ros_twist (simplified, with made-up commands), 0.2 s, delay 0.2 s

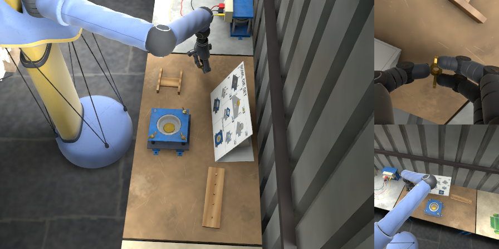R 766 -153 117, 2 -2 -100, -38 93 -2, 9, tips 0 -21 159, 15 10 160, -15 11 160. Base. Camera 676 -1592 1811, 0 54 -84, 100 -1 -1

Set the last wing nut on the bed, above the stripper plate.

twist: {linear: {x: -0.177, y: -0.159, z: 0.036}, angular: {x: 0.01, y: 0.02, z: 0.42}}
gripper: {position: 0.000}
thumb: {thumb_x: 0.000, thumb_y: 0.000, thumb_z: 0.000}
index: {index_x: 0.000, index_y: 0.000, index_z: 0.000}
middle: {middle_x: 0.000, middle_y: 0.000, middle_z: 0.000}
cmd_vel: {linear: {x: 0.000, y: 0.000}, angular: {z: 0.00}}
